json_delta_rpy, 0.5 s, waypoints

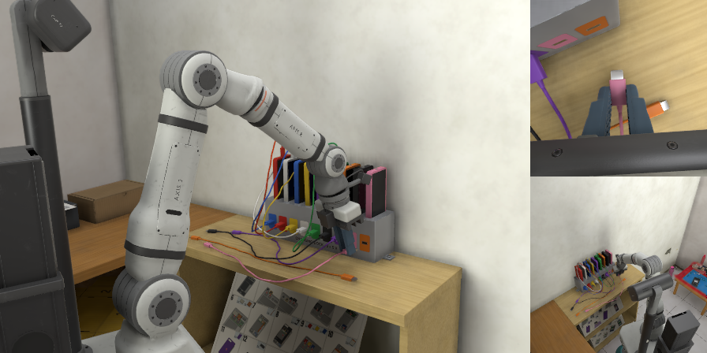R 546 64 57, 27 2 -96, 6 -100 0, 15. Camera -184 -921 532, 45 86 -24, 88 -47 -4

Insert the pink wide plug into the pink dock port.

{"arm": {"position": {"x": 14.6, "y": 40.4, "z": 0.0}, "rotation": {"roll": 0.4, "pitch": -0.1, "yaw": 16.4}, "grip": 0.00}}
